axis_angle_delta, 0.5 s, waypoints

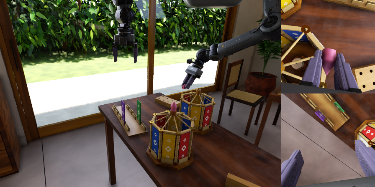R 311 -435 418, 0 0 -100, 0 100 0, 94. L 127 -105 235, 28 -43 -86, -83 -55 0, 25. Base. Camera 1191 -200 600, -91 -16 -38, -18 98 1

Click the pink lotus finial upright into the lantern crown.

right position: 0.0 0.0 0.0
left position: 0.0 0.0 1.8; rotation: 0.38 0.32 0.87 1.4; gripper: 1.3
base: 0.0 0.0 0.0
